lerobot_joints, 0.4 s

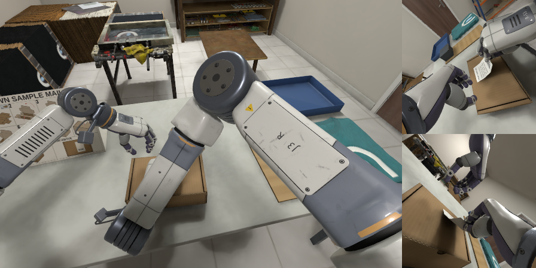R joints 97 -15 -130 107 50 -115 135, 465 5 144, 46 -44 -77, 82 -11 55, 0, tips 15 40 124, 22 49 125, 4 51 125, -12 47 121, -27 49 110. L joints 60 35 -58 90 89 -75 -40, 551 86 166, 0 0 -100, -7 100 0, 29, tips 15 -25 124, 21 -69 125, 4 -69 125, -12 -70 122, -28 -72 110. Torso joints 730. Base. Head -12 46. Camera 129 -17 642, 68 -14 -72, -21 -98 0
{"right_j1.pos": 96.9, "right_j2.pos": -15.1, "right_j3.pos": -130.0, "right_j4.pos": 107.1, "right_j5.pos": 49.7, "right_j6.pos": -114.7, "right_j7.pos": 135.5, "right_grip.pos": 0, "right_thumb_x.pos": 15.4, "right_thumb_y.pos": 39.6, "right_thumb_z.pos": 124.3, "right_index_x.pos": 21.9, "right_index_y.pos": 49.4, "right_index_z.pos": 125.4, "right_middle_x.pos": 4.4, "right_middle_y.pos": 51.0, "right_middle_z.pos": 125.3, "right_ring_x.pos": -12.1, "right_ring_y.pos": 46.5, "right_ring_z.pos": 121.2, "right_little_x.pos": -27.4, "right_little_y.pos": 48.6, "right_little_z.pos": 109.6, "left_j1.pos": 60.4, "left_j2.pos": 34.5, "left_j3.pos": -57.8, "left_j4.pos": 90.3, "left_j5.pos": 88.9, "left_j6.pos": -74.6, "left_j7.pos": -40.4, "left_grip.pos": 30, "left_thumb_x.pos": 15.2, "left_thumb_y.pos": -24.9, "left_thumb_z.pos": 124.2, "left_index_x.pos": 20.6, "left_index_y.pos": -68.8, "left_index_z.pos": 125.3, "left_middle_x.pos": 4.1, "left_middle_y.pos": -68.8, "left_middle_z.pos": 125.2, "left_ring_x.pos": -12.3, "left_ring_y.pos": -69.8, "left_ring_z.pos": 121.7, "left_little_x.pos": -27.7, "left_little_y.pos": -71.8, "left_little_z.pos": 109.5, "t1.pos": 729.9, "forward.pos": 0.0, "left.pos": 0.0, "turn_left.pos": 0.0, "pan.pos": -11.9, "tilt.pos": 46.0}

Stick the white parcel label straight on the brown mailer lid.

{"right_j1.pos": 92.0, "right_j2.pos": -13.0, "right_j3.pos": -128.9, "right_j4.pos": 105.4, "right_j5.pos": 46.3, "right_j6.pos": -114.6, "right_j7.pos": 132.4, "right_grip.pos": 0, "right_thumb_x.pos": 16.5, "right_thumb_y.pos": 60.2, "right_thumb_z.pos": 115.8, "right_index_x.pos": 20.2, "right_index_y.pos": 40.2, "right_index_z.pos": 122.2, "right_middle_x.pos": 4.8, "right_middle_y.pos": 45.1, "right_middle_z.pos": 122.4, "right_ring_x.pos": -12.1, "right_ring_y.pos": 46.5, "right_ring_z.pos": 121.2, "right_little_x.pos": -27.4, "right_little_y.pos": 48.6, "right_little_z.pos": 109.5, "left_j1.pos": 60.2, "left_j2.pos": 34.5, "left_j3.pos": -57.8, "left_j4.pos": 90.3, "left_j5.pos": 88.8, "left_j6.pos": -74.5, "left_j7.pos": -40.4, "left_grip.pos": 30, "left_thumb_x.pos": 15.4, "left_thumb_y.pos": -24.8, "left_thumb_z.pos": 124.2, "left_index_x.pos": 20.6, "left_index_y.pos": -69.0, "left_index_z.pos": 125.3, "left_middle_x.pos": 4.1, "left_middle_y.pos": -68.8, "left_middle_z.pos": 125.3, "left_ring_x.pos": -12.3, "left_ring_y.pos": -70.2, "left_ring_z.pos": 121.7, "left_little_x.pos": -27.6, "left_little_y.pos": -71.9, "left_little_z.pos": 109.5, "t1.pos": 731.1, "forward.pos": 0.0, "left.pos": 0.0, "turn_left.pos": 0.0, "pan.pos": -12.0, "tilt.pos": 46.0}
